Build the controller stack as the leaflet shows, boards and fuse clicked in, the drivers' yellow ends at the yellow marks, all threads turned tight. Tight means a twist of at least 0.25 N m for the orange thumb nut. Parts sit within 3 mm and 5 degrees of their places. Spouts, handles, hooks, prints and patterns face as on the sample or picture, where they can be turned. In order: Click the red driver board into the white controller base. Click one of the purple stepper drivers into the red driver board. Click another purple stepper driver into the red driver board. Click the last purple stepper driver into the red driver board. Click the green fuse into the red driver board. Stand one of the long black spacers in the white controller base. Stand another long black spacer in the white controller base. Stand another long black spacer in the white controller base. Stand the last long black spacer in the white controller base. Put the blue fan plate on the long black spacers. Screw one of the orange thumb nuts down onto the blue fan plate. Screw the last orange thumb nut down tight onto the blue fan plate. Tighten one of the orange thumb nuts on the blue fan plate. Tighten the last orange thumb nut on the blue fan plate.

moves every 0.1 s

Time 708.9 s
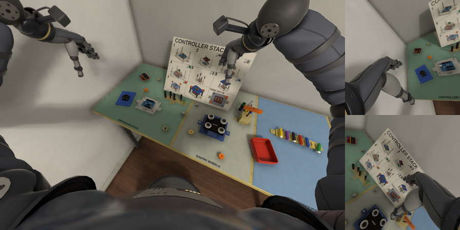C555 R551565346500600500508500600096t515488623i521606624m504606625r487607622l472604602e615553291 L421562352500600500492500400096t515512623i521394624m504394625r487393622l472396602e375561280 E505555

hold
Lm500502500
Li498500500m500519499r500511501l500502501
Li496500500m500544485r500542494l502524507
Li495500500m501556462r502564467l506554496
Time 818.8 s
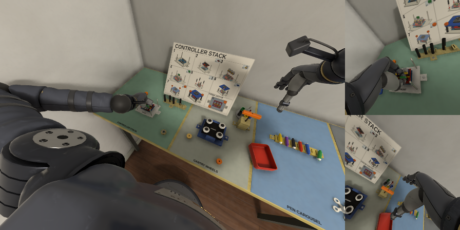C553 R591566319500600500545500589096t515488623i521606624m504606625r487607622l472604602e630554244 L466622355518597515497516401000t512457623i517443625m507455564r490457557l478459552e383553302 E527553

hold
hold
hold
Lt502496499i500504499
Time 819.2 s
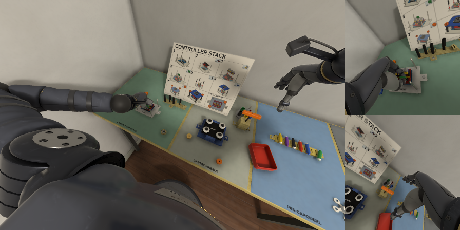C553 R591566319500600500545500589096t515488623i521606624m504606625r487607622l472604602e630554244 L466622355518597515497516401000t512457623i517443625m507455564r490457557l478459552e383553302 E527553

L500501500t501499500i500501500
L500502500t500501500i500499500
hold
hold
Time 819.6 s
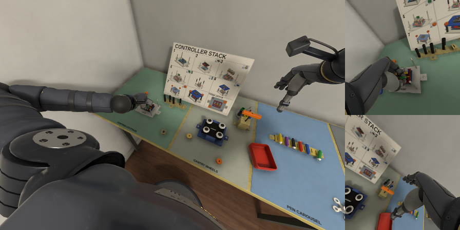C553 R591566319500600500545500589096t515488623i521606624m504606625r487607622l472604602e630554244 L466622355518597515497516401000t511459623i517443625m507455564r490457557l478459552e383553302 E527553

hold
hold
hold
Li500499500
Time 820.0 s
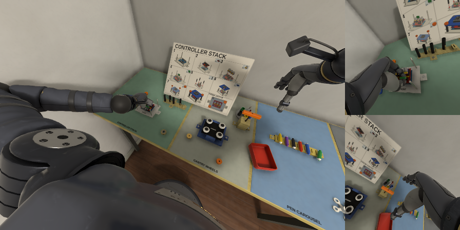C553 R591566319500600500545500589096t515488623i521606624m504606625r487607622l472604602e630554244 L466623355518597515497516401000t511459623i517443625m507455564r490457557l478459552e383553302 E527553

hold
Lt501498499
hold
hold
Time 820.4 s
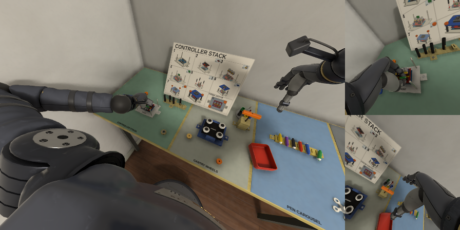C553 R591566319500600500545500589096t515488623i521606624m504606625r487607622l472604602e630554244 L466623355518597515497516401000t512459623i517443625m507455564r490457557l478459552e383553302 E527553

Lt501500500i499497501
L500500500499500501500t500501500i499496501
L500499500498500501500
L500498502496500502500t500501500i499496500
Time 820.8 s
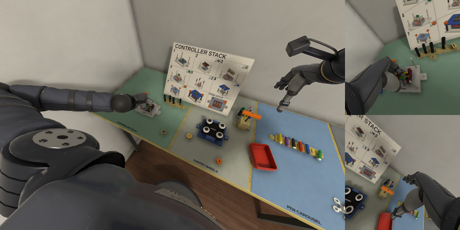C553 R591566319500600500545500589096t515488623i521606624m504606625r487607622l472604602e630554244 L466622354517598513496514401000t512460623i516442625m507455564r490457557l478459552e383554302 E527553

L500496502495500503500
L501495502495503505500
L501495502495506506500i500496501
L501497503497507505500
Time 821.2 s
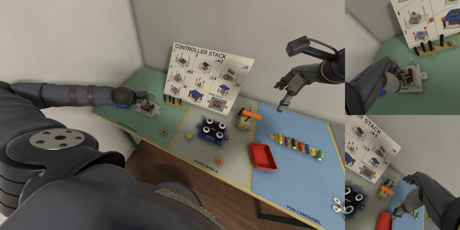C553 R591566319500600500545500589096t515488623i521606624m504606625r487607622l472604602e630554244 L466621355510599505490506401000t512460623i516440625m507455564r490457557l478459552e384554304 E527553

L501498503499506504500i500497501
L501499502500504502500i500497501
hold
hold
